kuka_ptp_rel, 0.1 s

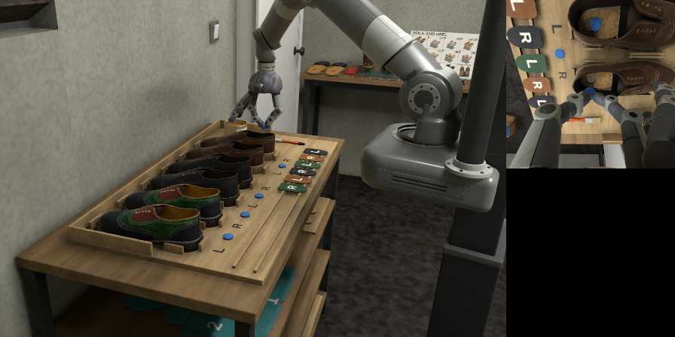R joints 3 49 -34 83 11 67 -71, 636 -264 147, 0 0 -100, 99 15 0, 3, tips 0 -12 176, 30 111 167, 0 14 178, -30 110 168. Torso joints 852. Base. Camera -135 1151 641, 46 -80 -39, -86 -50 2

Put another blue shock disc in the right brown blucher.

PTP_REL {A1 -0.06, A2 0.82, A3 0.32, A4 -0.68, A5 -0.01, A6 -0.07, A7 0.10}
GRIP(0.0)
